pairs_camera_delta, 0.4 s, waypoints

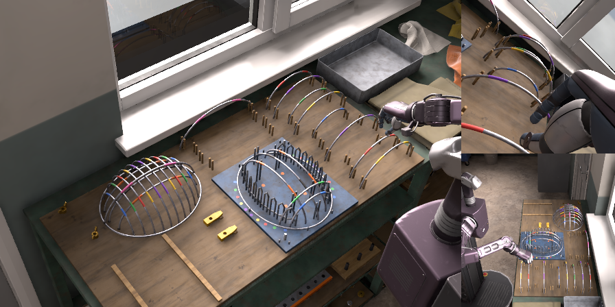R 423 -69 1611, -13 56 82, -52 -74 43, 6, tips 12 26 105, 13 52 106, 6 37 62, -8 34 55, -18 33 50. Base. Camera 1269, 3 -68 -73

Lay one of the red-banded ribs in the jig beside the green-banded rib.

position x=+11 y=+0 z=+14 rotation rx=+0.4 ry=+0.0 rz=+0.0 grip=+1 thumb thumb_x=+0 thumb_y=+0 thumb_z=+0 index index_x=+0 index_y=+0 index_z=+0 middle middle_x=+0 middle_y=+0 middle_z=+0 ring ring_x=+0 ring_y=+0 ring_z=+0 little little_x=+0 little_y=+0 little_z=+0 | base forward=+0 left=+0 turn_left=-0.1
